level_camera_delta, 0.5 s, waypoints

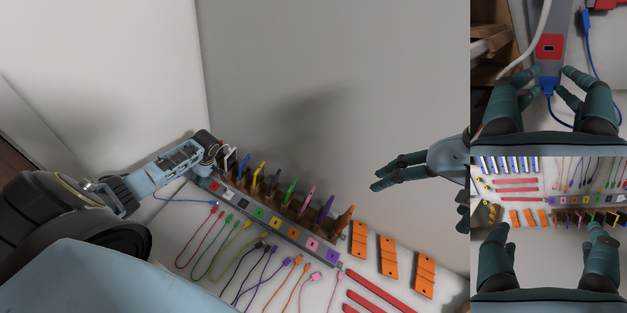R 319 344 188, 0 100 0, -82 0 57, 112, tips 19 -66 131, 19 66 131, -19 66 131, -19 -66 131. L -119 720 476, -13 99 8, -55 0 -84, 30, tips 19 28 131, 19 -18 131, -19 -20 131, -19 20 131. Base. Camera 771, 0 78 63, 100 0 0

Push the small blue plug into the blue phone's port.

R500500500500500500500 L504466486494495496496t500495500i500499500m500501500r500500500 B500500500
